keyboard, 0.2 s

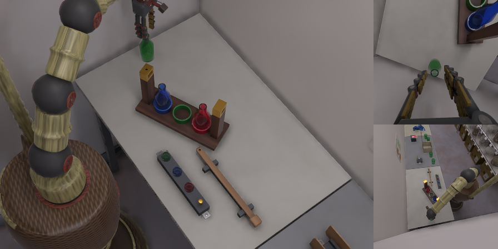R -131 1570 1296, 0 100 -1, -50 -1 -87, 50. Base. Camera 1756, 1 87 49, 100 -1 0

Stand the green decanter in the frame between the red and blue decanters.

> a6 f11 w7
